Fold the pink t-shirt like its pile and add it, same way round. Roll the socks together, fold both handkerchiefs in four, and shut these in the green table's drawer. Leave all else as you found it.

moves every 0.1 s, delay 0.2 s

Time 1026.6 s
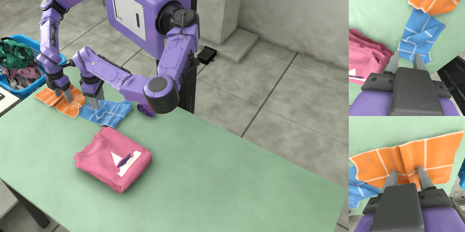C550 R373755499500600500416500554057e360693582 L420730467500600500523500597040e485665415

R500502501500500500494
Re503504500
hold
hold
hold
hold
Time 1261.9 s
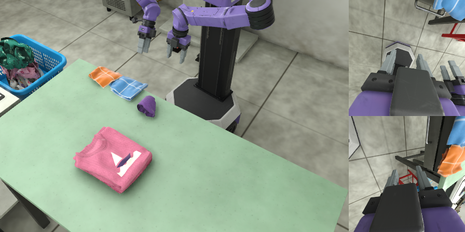C550 R454759582475584451463446425050e420646627 L496737540486599491414492550057e571654503

R499508491494499503500 L497498484498499500500e503502500
R499507490495499503500 L497499485
R500507490495499503500 L498499485498499500505
R500507490494499503500 L498499485498499500500
R501508490494500503500 L498498485498499500503
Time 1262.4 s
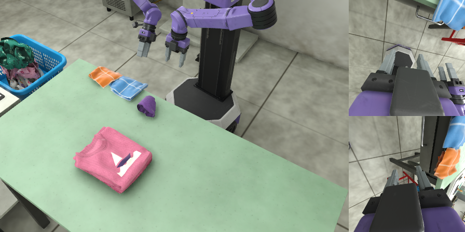C550 R453763577472578444467438429050e420653625 L494736533486598489413493550065e573654503

R500508489494500503500 L497498485
R501508489494500503500 L497499485499499500503
R501508488494499503500 L498499486498499500500
R502508488494500503500 L498499486498499500503
R502507488494500503500 L498498487498499500500
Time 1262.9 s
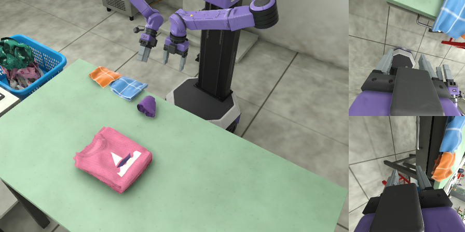C550 R453766572469571437471430435050e421661623 L493735526486598486413494548071e574653503

R502508489495500503500 L498499487499499500503
R502507489495500502500e508511489 L498499487499499500500
R503507489495500502500e511510485 L498499487499499500503
R502507489494500502500e512508483 L498498488498499500500
R503507489495500502500e512509485 L498498489
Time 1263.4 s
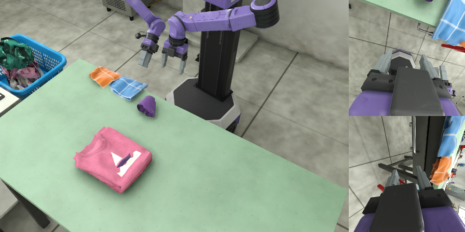C550 R454770567466565432474424441050e424668619 L492735520486598484412495547080e574653503

R502507490495500502500e511510488 L498499490
R502506490495501502500e511510489 L498499490499500500505
R502507491495501502500e510511491 L498499490499499500500
R503506491496500502500e509510492 L498499490498499500503
R503506491496500501500e508509493 L499499491
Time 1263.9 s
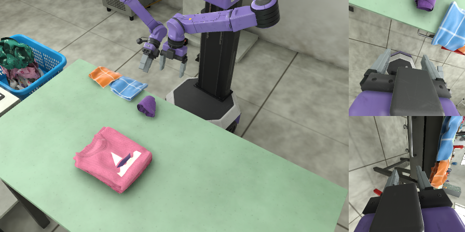C550 R455773562464557427476418448050e429672614 L491734515487597482412496547085e575652503

R502505491496501501500e508509494 L499499492499500500503
R502504492496501501500e507508495 L499499492
R502504493496501501500e507509496 L498499493499499500503
R502504494497501501500e507507495 L499500494
R502504495497501501500e508506494 L499499495
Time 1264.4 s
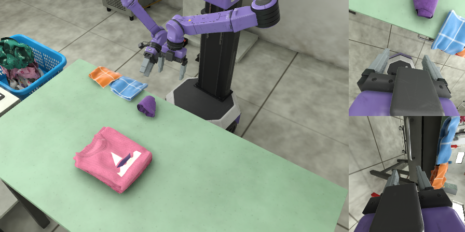C550 R456775558462552424477415453050e433676611 L491734511487597480411497546094e575652503

R501502497 L500500496
hold
L500500500
R500500500
hold
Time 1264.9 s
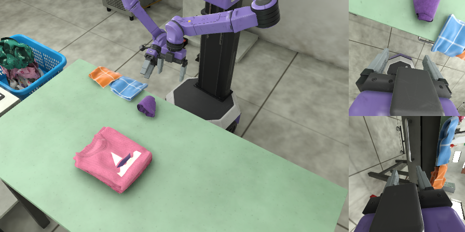C550 R457776557461550423477413456050e435678609 L490734510487597480411497545094e575652503

R500501498
R500503491e508498491
R499507481500501500496e517498482
R498510472500502500500e527497474
R498513466500503500494e533499472
R498514462499503500500e532504478
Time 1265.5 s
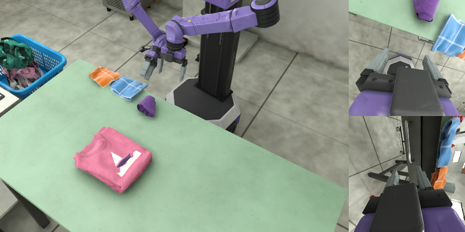C550 R456778553460550423477413456046e440678604 L490734510487597480411497545094e575652503

R497515460499503500500
R496515462500503500500
R496514464500503500497
R495513469
R494512474
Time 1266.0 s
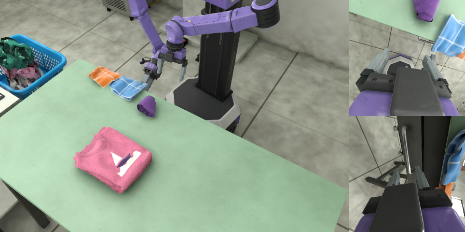C550 R455785536457549424475413458041e452682597 L490734510487597480411497545094e575652503

R492511479
R492510483
R491509486
R492508487
R493508488
